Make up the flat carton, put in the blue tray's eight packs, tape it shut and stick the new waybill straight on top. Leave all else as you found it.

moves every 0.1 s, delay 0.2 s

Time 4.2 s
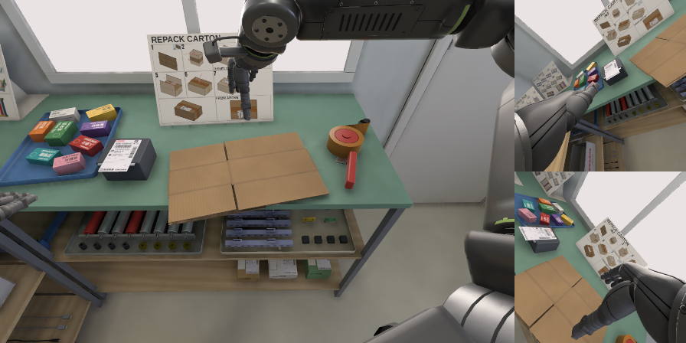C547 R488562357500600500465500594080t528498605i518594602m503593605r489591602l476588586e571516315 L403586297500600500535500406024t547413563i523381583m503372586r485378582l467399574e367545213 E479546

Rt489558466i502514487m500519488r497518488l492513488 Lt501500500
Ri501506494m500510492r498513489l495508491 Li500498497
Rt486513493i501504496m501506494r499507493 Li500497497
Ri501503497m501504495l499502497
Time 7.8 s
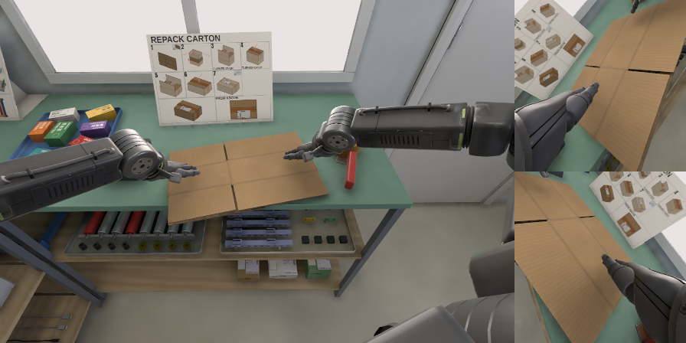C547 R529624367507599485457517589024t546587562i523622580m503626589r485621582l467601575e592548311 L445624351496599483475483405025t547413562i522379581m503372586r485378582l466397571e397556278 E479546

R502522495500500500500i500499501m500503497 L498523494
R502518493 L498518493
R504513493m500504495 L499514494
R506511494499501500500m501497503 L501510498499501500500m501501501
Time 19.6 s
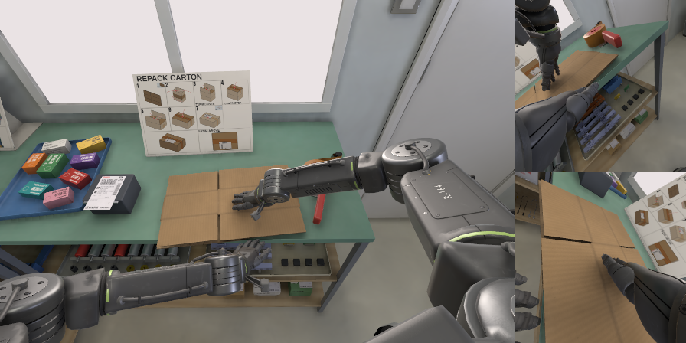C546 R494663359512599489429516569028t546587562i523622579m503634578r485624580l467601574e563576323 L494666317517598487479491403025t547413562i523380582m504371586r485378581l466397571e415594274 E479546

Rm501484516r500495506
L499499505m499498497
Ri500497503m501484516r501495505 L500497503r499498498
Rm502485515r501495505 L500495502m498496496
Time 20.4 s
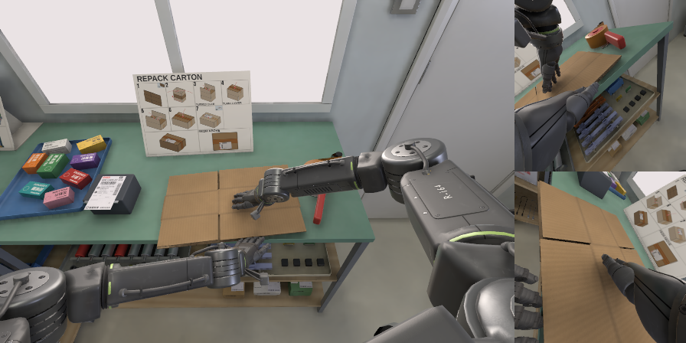C546 R493663359512599489429516569026t546587562i523620582m503632581r485621582l467601574e563576324 L493665319518598487479491403023t547413562i523380582m505375590r486381585l466397571e415593275 E479546

Rm501481518 L496482508r498495495
L493484510m498492491
Rm502480519r501497503 L489488511m498491490r498494493
Rm502479519 L484495512r498494492
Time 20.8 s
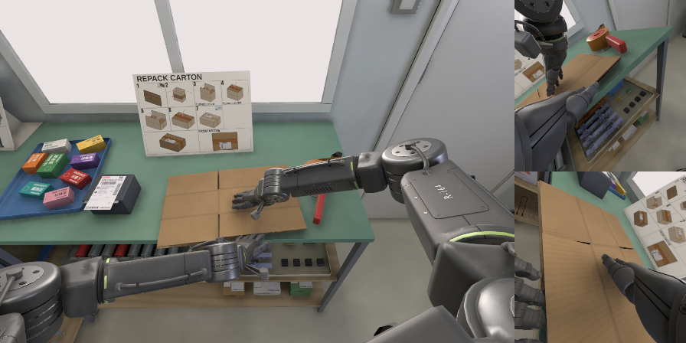C546 R493663359512599489429516569026t546587562i523620582m503632581r485621582l467601574e563576324 L493660320518597486479490403023t547413562i523380582m504376590r486382586l466397571e414591276 E479546

Rm502479520 L480501511m495492490r498494492e489492499
R503508495m502478520 L477505510m494493491r498495493
Rm502477520 L475507507m494493490r498495493
Ri500499502m502477521 L475507503m495494491
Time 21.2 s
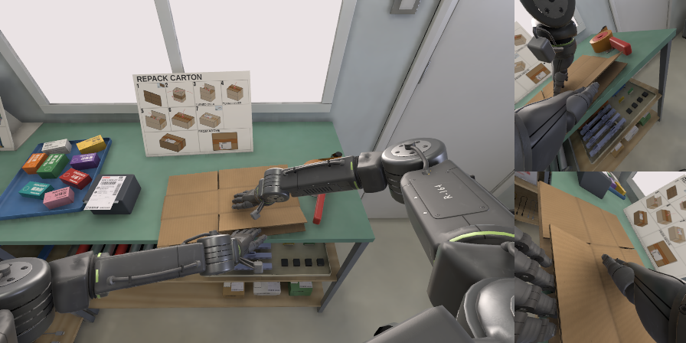C546 R493663360512599489429516569026t546587562i522620582m503632582r485621582l467601574e563576324 L490658322517598487478491403024t547413562i523380582m507372587r485378582l466397571e411589277 E479546

Ri500499501m502476521r500497503 L475507500r499497495
Rm502475521 L475507498r499498495
Rm502476521 L475507497m498496494r499498496
Rm502475521r500499502 L476507497m499497494r500500499
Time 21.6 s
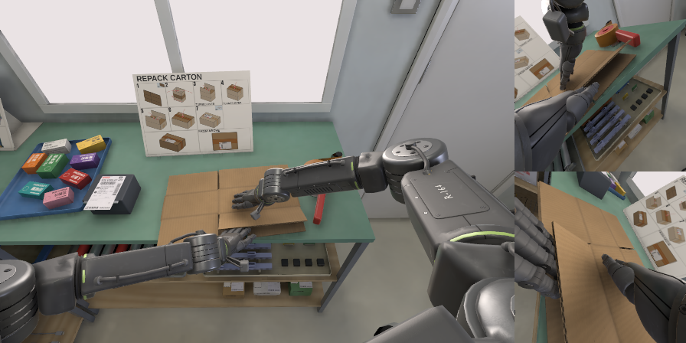C546 R493663359511599490429515569026t546587562i522620582m503632582r485620583l467601574e564576323 L482661324517598487479491403026t547413562i523380582m502368583r484375578l466397571e407587274 E479546

Rm502474521r500499501 L479507496m500497494r501501501
Ri500501499 L485509495r501501501
Rm502473521r500499501 L491510494m500499498
Ri500501498 L496512494m499501501r500499498
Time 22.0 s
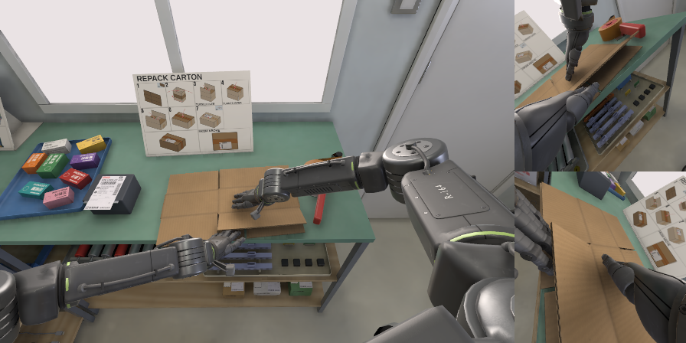C546 R493662359511599490429515569025t546587562i522619584m503631583r485620584l467601574e564576323 L475664322517598487479491403027t547413562i523380582m503368580r484377581l466397571e402588270 E479546

Ri500500498m503472521 L499513493m499502503r500499499
Ri500500498m503471522r501500500 L500513493m499502502r500501501e502505498
Ri500501497r500501499 Lm500500501r499501501e502503499
Ri500501497 Lm500503503r499502502
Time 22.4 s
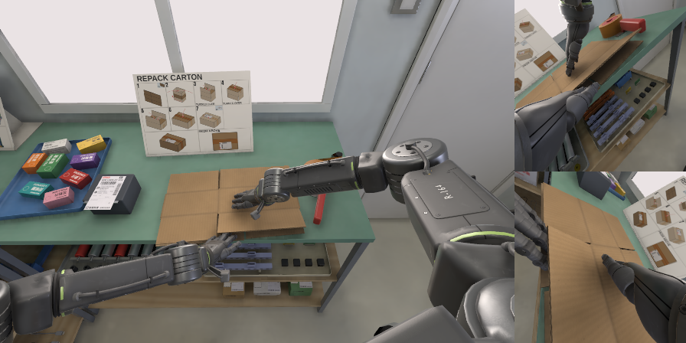C546 R493662359511599490429515569025t546587562i522619583m503631583r485620584l467601574e564576323 L473666321517598488479492403026t547413562i523380582m502368581r486376580l467394569e402590269 E479546

Ri500502496m503471522 Lm500503505l499505506
Ri500502495 Lm501504505r498504504l499506507
Ri500503494r500500499 Lm501504506r498506507l499506508
Ri500503495 Lm501505506r498507508l499508509
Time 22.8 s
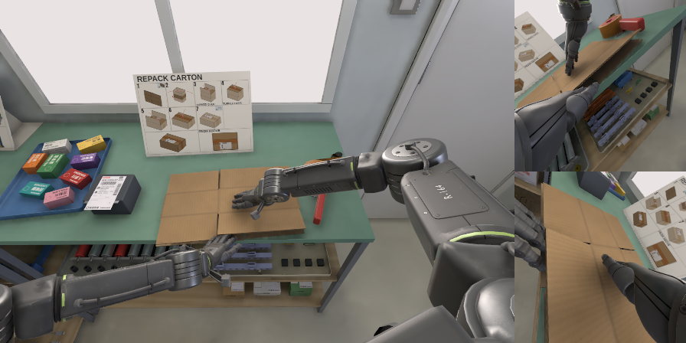C546 R493663360511599490429515569025t546587562i522619583m503630584r485621582l467601574e564576324 L473668321517598491479494402027t547413562i523380582m503367579r486374576l467392566e402591268 E479546

R504507495i500500501 Lm501505507r498507508l499509510
R501500498i500498503 Lm501506507r498507508l498508509
R497492501 Lm501506507r498507508
R495483502495501497500i500499501 Lm501505506r498507508
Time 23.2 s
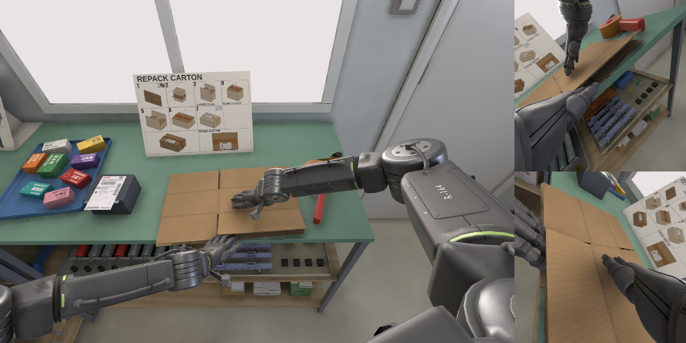C546 R493663360511599490429515569027t546587562i522623578m504630584r485621582l467601574e564576324 L473667321517598491479495402027t547413562i523380582m503368581r485376578l467394567e402591268 E479546

R494478501494504500500e497486505 Lm501505506l498508509
R495475499492509505500m501480511 Lr498506507l499509509
R494473498490516510500m499493504r500500501 Lm502506507r499507507l499510510
R494472497487524516500m498515491 Lm502507507r499507508l499510510
